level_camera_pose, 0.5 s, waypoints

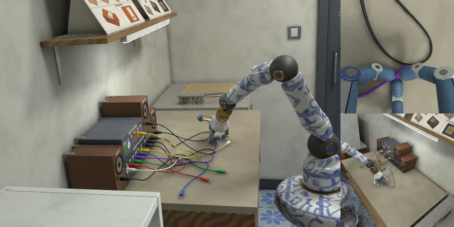R 145 681 1713, -23 83 50, 63 -27 73, 10, tips 0 -14 132, 12 7 131, -10 6 132. Base. Camera 687, -3 30 95, 100 8 0
R536670678477583550563473573010t500500500i500500500m500500500 B500500500

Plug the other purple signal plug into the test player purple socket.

R536666678477583550563473573002t500503498i495498498m504498497
